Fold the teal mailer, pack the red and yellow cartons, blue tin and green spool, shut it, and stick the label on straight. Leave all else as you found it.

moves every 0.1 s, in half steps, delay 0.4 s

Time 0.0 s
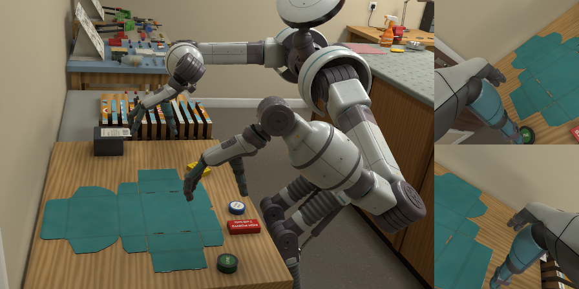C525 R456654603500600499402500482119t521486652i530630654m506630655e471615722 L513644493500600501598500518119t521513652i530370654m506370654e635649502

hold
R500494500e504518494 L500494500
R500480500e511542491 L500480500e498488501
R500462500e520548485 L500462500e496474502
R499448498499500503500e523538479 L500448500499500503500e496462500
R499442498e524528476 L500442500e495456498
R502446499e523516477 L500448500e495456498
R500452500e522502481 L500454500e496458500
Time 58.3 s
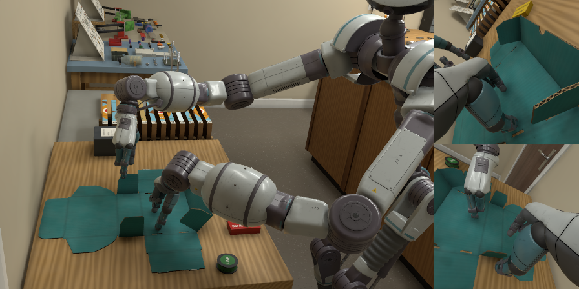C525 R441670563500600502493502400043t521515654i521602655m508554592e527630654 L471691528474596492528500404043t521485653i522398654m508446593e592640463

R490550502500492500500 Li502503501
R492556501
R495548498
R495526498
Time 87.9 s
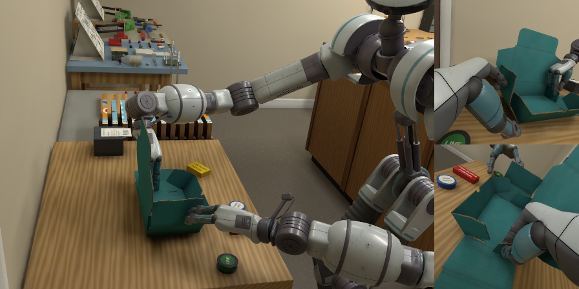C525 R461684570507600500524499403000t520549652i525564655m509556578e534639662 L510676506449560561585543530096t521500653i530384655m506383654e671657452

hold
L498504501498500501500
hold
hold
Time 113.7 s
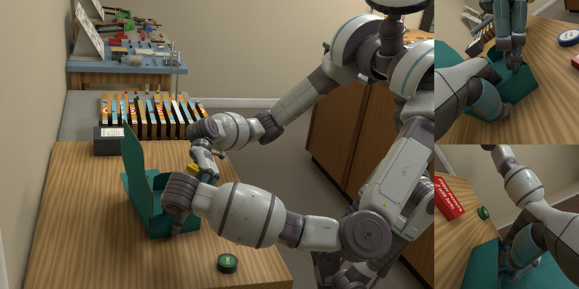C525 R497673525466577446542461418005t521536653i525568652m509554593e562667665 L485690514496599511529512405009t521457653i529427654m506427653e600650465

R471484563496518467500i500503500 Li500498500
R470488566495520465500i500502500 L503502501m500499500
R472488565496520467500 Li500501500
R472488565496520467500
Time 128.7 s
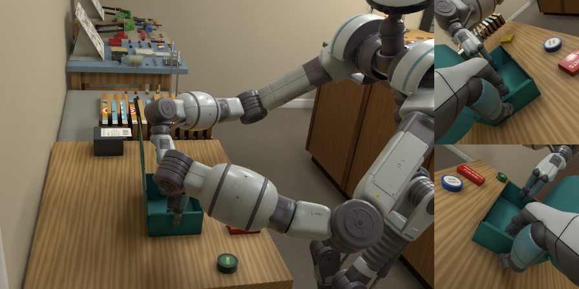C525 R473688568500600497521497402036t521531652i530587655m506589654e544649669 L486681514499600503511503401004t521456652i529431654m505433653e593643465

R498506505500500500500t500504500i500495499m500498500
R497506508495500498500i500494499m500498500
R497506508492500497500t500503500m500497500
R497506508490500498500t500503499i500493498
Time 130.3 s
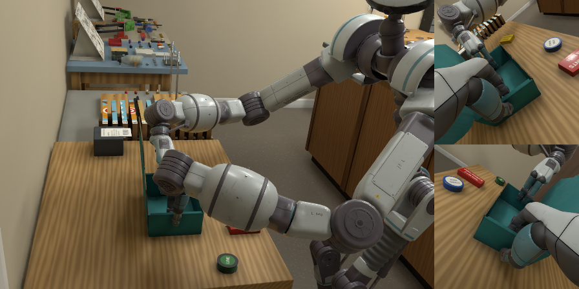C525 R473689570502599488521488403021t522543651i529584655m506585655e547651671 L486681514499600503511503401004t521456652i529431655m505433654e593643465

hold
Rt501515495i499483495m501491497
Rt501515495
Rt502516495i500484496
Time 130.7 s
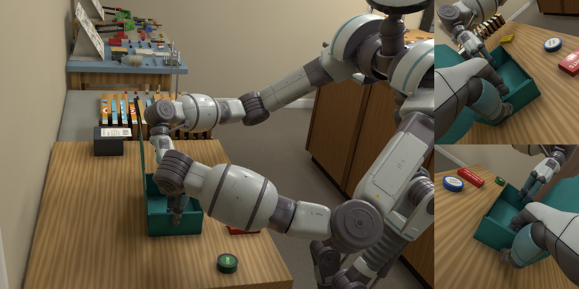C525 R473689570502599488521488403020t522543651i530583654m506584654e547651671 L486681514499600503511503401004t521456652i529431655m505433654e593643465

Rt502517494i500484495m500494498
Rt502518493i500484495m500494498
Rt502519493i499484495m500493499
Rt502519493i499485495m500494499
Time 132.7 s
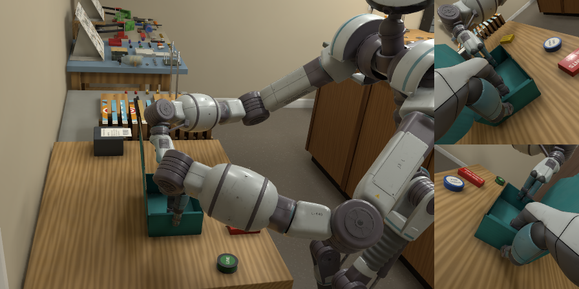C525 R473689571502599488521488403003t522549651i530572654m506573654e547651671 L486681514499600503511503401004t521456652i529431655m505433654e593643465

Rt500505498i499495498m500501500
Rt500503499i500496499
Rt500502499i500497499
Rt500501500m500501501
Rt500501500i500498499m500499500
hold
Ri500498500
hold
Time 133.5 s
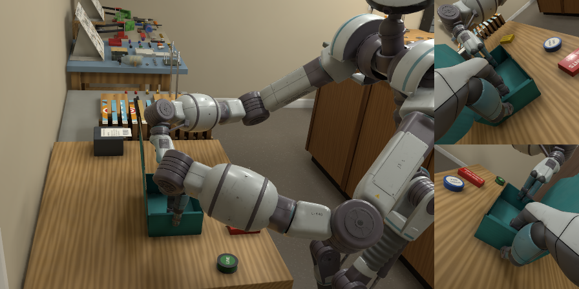C525 R473689571502599488521488403006t522547651i530573654m506575654e547651671 L486681514499600503511503401004t521456652i529431655m505433654e593643465

Rt500501500
hold
R497504499
Rt500502500
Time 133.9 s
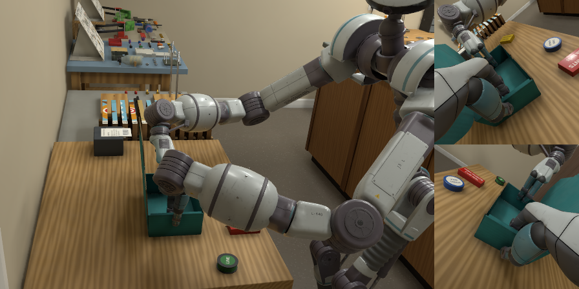C525 R473689571502599488521488403007t522546652i530573654m506574654e547651671 L486681514499600503511503401004t521456652i529431655m505433654e593643465

hold
hold
Rm500499500 L500512500t501488496i500508497m501503498
Lt500499500i500501500m500501500
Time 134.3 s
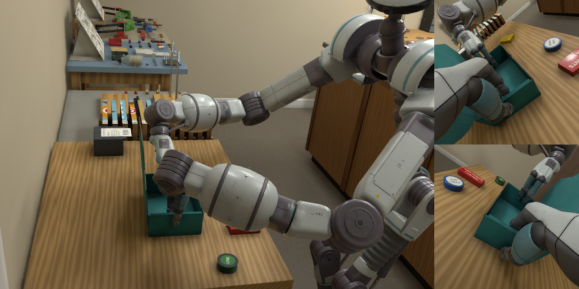C525 R473689570502599488521488403007t522546652i530573654m506574654e547651671 L486681514499600503511503401004t521456652i529431655m505433654e593643465

L500510500t500501500i500499500m500499500
L500508500
L500502500t500500499i500499500m500499500
Lt500501500m500499500
L500498500t500504500i500495500m500494500
L500498500t500509500i500488499m500488500
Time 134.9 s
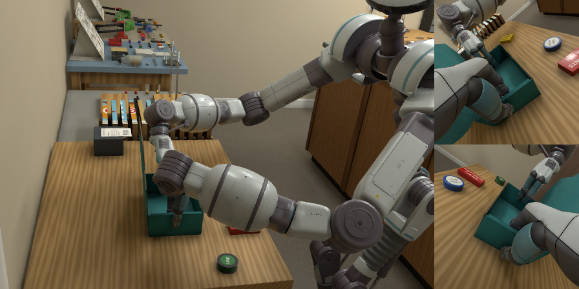C525 R472690570502599488521488403007t522546652i530573654m506574654e547651671 L486682514499600502511502401007t521458653i529430655m505432654e593643465

L500496500i501490499
R500502500 Lt501504501i501495500
L500498500t501500501
Rt501503499 Lt501498501
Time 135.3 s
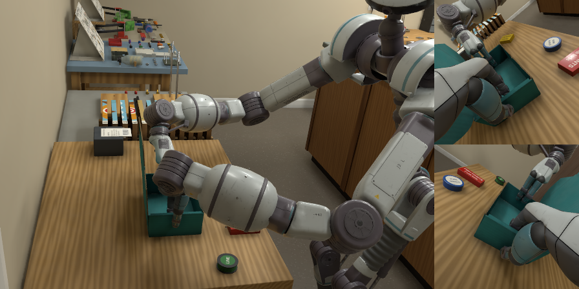C525 R472690570502599488521488403007t522546652i530573654m506574654e547651671 L486681514499600502511503401014t521461652i529426655m505428654e593643465

hold
L500500500t500499500
hold
L500496500501500502500
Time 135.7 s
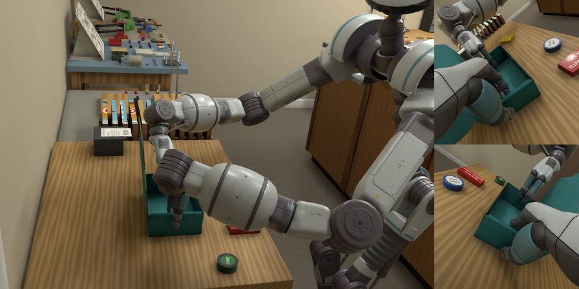C525 R472690570502599488521488403007t522546652i530573654m506574654e547651671 L486681514499600502511503401027t521467653i530419655m505419654e593643465

L503478501501500508500e511496484
L509458505504500514500
L513442514507500521500
L517442529509498525500
L522456560510498528500
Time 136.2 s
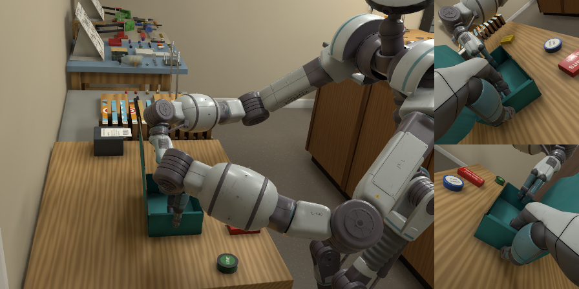C525 R472690570502599488521488403007t522546652i530573654m506574654e547651671 L486680514498600503511503401026t521465653i530419655m505419654e593643464

L528476588510498528500
L529488605511498530500
L529490610509498531500
L528494608509500531500
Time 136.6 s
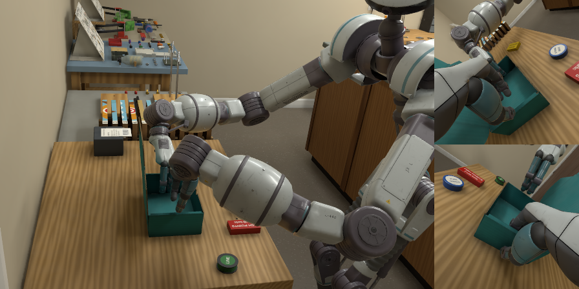C525 R472690570502599488521488403007t522546652i530573654m506574654e547652671 L488668518482598507511509401026t521465653i530419655m505419654e599644460

L523498601511500530500
L509508590510500528500
L495518579510498528500
L482526569509498526500
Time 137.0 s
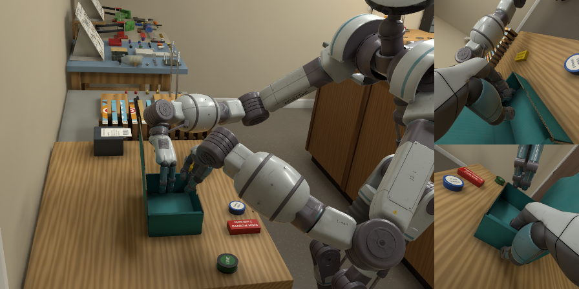C525 R472690570502599488521488403007t522546652i530573654m506574654e547652671 L493665540461591512509517402026t521465653i530419655m505419654e608653463

L481530561509500525500
L486518537505500517500
hold
hold
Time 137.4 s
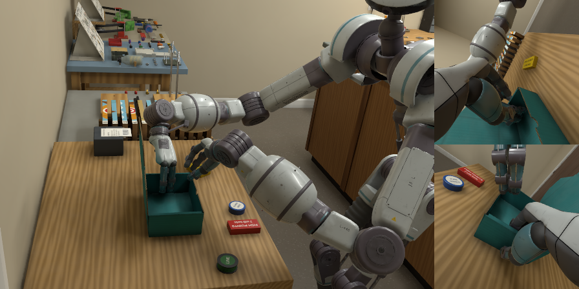C525 R472690570502599488521488403007t522546652i530573654m506574654e547651671 L494667559444581518506525403026t521465653i530419655m505419654e614663471

L499502498
hold
hold
L500502500
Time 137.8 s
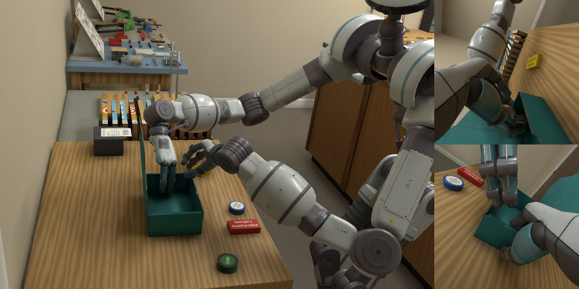C525 R472690570502599488521488403007t522546652i530573654m506574654e547652671 L491669566436574520504529404026t521465653i530419655m505419654e617668477

hold
hold
hold
R500500500t500501500i500499500 L522478471498500496500t500503500i500497500m501496501
R500498500t500499500i500499500m500499500 L544458441499498492500t500507500i500493500m501493501
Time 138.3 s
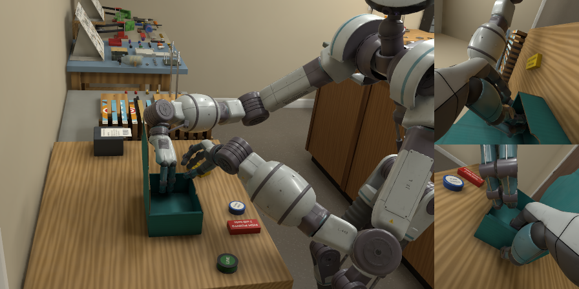C525 R472690570502599488521488403007t522546652i530573654m506574654e547652671 L491670565436574520503529404026t521465653i530419655m505419654e617668477

Ri500501500m500501500 L560462423496496482500t500510500i500490500m500490500
Rt500499500 L567486424493496470500t500511500i500489500m500489500
Ri500502500m500502500 L569498424490496463500t500511500i500489500m500489500
R498496501t500499500m500502500 L567502424489496461500t500511500i500489500m500489500
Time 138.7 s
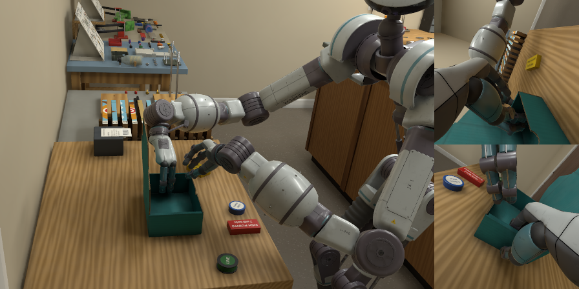C525 R472690571502599488521487403007t522546652i530573655m506574654e547652671 L494667562437575519504528404029t521467653i530417655m506417654e618668475

R500478500t500495500i500505500m500505500 L568506426489496459500t500510500i500491500m500491500
R500452500t500490500i500508500m500508500 L572510431489494459500t500506500i500495500
R500420500t500487501i500511500m500510500e481470513 L577522442490494458500m500498500
R502404504500502500500t500486501i500511500m500511500 L580536454491494460500e529478472
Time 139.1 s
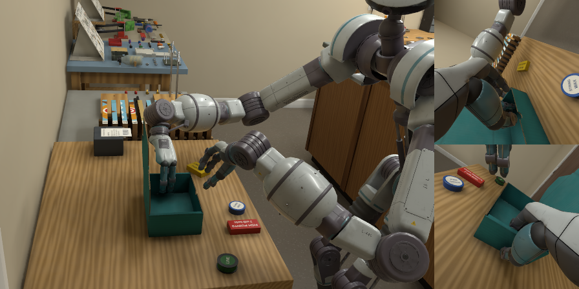C525 R472689570502599488521488403010t522544652i530575655m506575654e547651671 L508664546453587514512522403057t521480653i530403655m506403655e624660462

R511416519502510499500t500487500i500511500m500511500 L582548464489494459500
R525452537504520498500t500488500i500511500m500511500 L580552473489494461500
R537482558504530498500t500488500i500511500m500511500 L551532486493498475500
R545502572504536498500t500488500i500511500m500511500 L520512496
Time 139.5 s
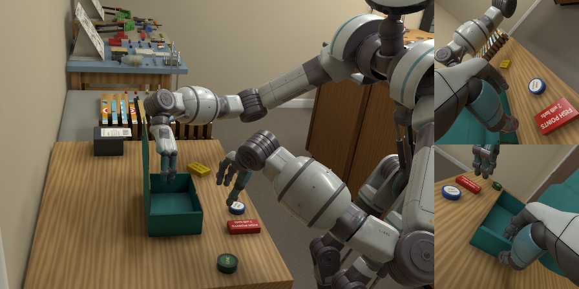C525 R472677570502599488521488403031t522533653i530585655m505585654e545649672 L524668532479598506521510403071t521488653i530397655m506396655e629652451

R547514577504540498500t500490500i499509500m500509500
R547516577504540498500
R548516575505538496500
R548514575505538496500i500501500
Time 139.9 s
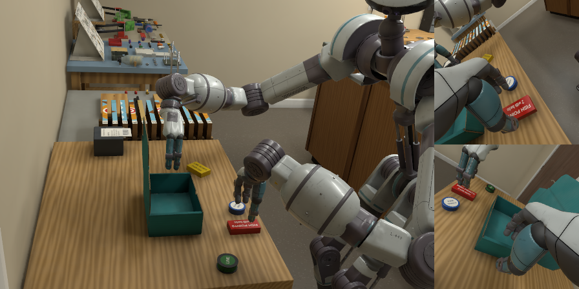C525 R478668579501600490504490401061t522518653i530599655m505600654e547646683 L538676527499600500524500403071t521488653i530397655m506396655e635649447

R546514574505540498500
R545518572505540498500
R538524562505540498500
R530532548506538499500
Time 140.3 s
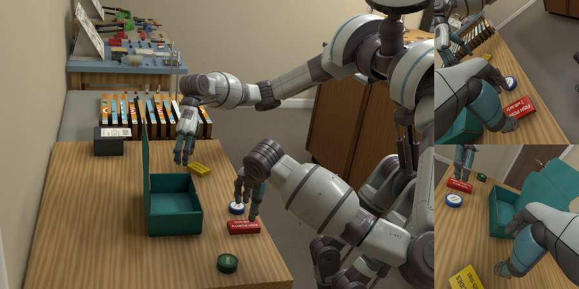C525 R488671595500600493476493403076t522510653i529606655m505606654e562647703 L538676527500600500524500403071t521488653i530397655m506396655e635649447

R518546527506538499500
R507554510505536498500
R500538500504524498500
R499514498
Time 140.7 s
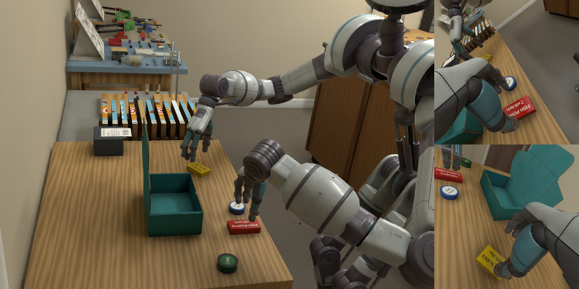C525 R497675610500600497449497414076t522510653i530606655m505606654e577644719 L538676527500600500524500403071t521488653i530397655m506396655e635649447

hold
hold
hold
hold
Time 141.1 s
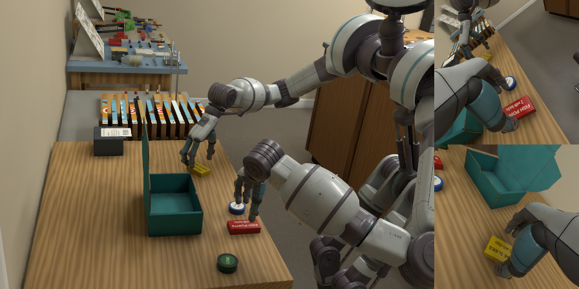C525 R498683612500600499432500427076t522510653i530606655m505606654e584648720 L538676527500600500524500403071t521488653i530397655m506396655e635649447

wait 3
R502518499500502500500t500504500i500497500m500497500
R501534497t500508500i500494500m500493500
R501538497500502500500t500510500i500491500m500490500
R499526498t500511500i500490500m500489500
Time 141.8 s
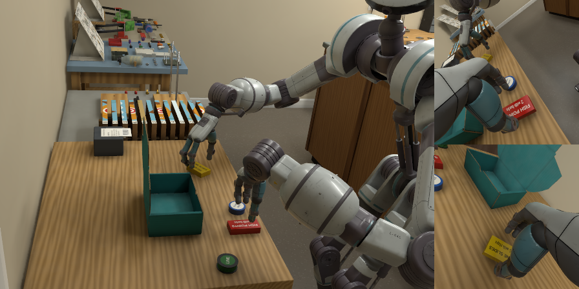C525 R498683612500600500432500427076t522510653i530606655m505606654e584648720 L538676527500600500524500403071t521488653i530397655m506396655e635649447

Rt500510500i500489500m500489500
Rt500509500i500489500m500490500
R501500502t500507500i500495500m500495500
R501498502t500500499i500499500m501500500
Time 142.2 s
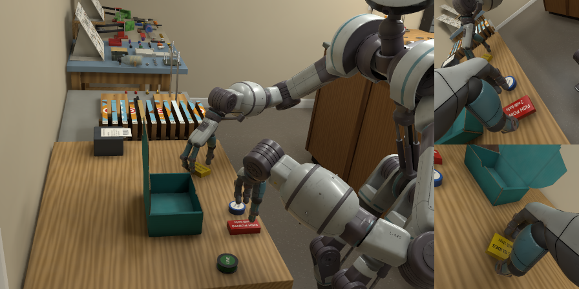C525 R498689612500600500431500427063t522516653i529600655m505600654e586650719 L538676527500600500524500403071t521488653i530397655m506396655e635649447

R500482500t500504499i500498499m500500499
R500458500t500508499i500495499m500498499
R500428500t500508499i500495499
R498408496t500510499i500493499m500495499
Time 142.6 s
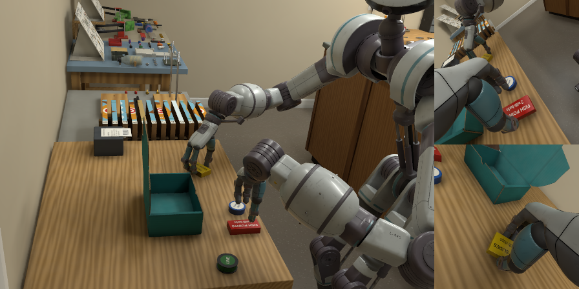C525 R498690612500600500431500428046t522524654i529590655m505590655e587650719 L538676527500600500524500403071t521488653i530397655m506396655e635649447

R494408481500494500500
R486428464500486500500
R479456437501478497500
R473480414501470497500
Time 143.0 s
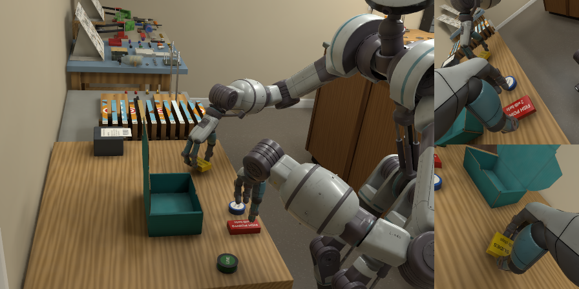C525 R498682612500600500431500428046t522524653i530590655m506591654e584648720 L538676527500600500524500403071t521488653i530397655m506396655e635649447

R469494400500464500500
R469498396498464501500
R469498396498464501500
R469498396500462500500
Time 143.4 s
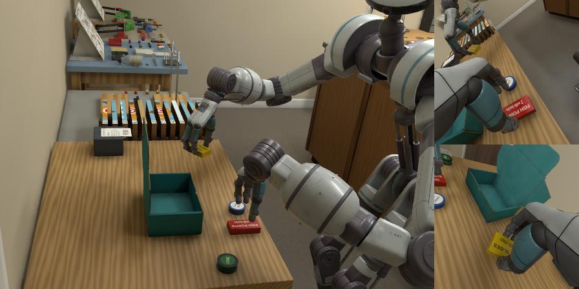C525 R496667605500600500438500422045t521524653i530589655m505590654e573646715 L538676527500600500524500403071t521488653i530397655m506396655e635649447

R467500396500462500500
R467500396498464501500
R469500396498464501500
R470498397498464501500
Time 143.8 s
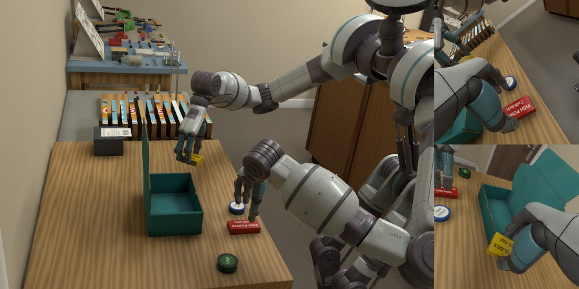C525 R490666586500600500457500410045t521524653i530589655m505590654e558649696 L538676527500600500524500403071t521488653i530397655m506396655e634649447

R471500399498464501500
R477506403498464501500
R491514410500464500500
R505520423500466500500
